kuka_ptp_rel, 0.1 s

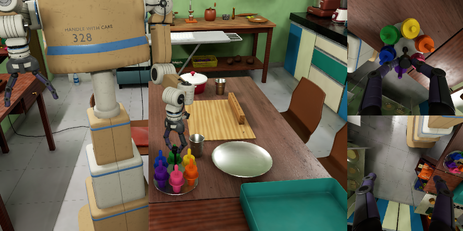R joints 116 43 -101 129 -83 19 85, 309 -270 462, 0 0 -100, 0 100 0, 126, tips 0 -74 146, 0 74 147. L joints 15 -7 9 80 -68 -99 -90, 357 212 167, 0 0 -100, 87 49 0, 24, tips 0 21 146, 0 -20 146. Torso joints 717. Base. Camera 1327 -142 882, -83 30 -48, 35 94 -2

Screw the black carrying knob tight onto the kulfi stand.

R: PTP_REL {A1 0.04, A2 -0.01, A3 0.01, A4 -0.04, A5 -0.02, A6 0.06, A7 -0.03}
L: PTP_REL {A1 0.03, A2 -0.08, A3 0.23, A4 0.02, A5 -0.23, A6 0.08, A7 -9.16}
L: GRIP(9.7)
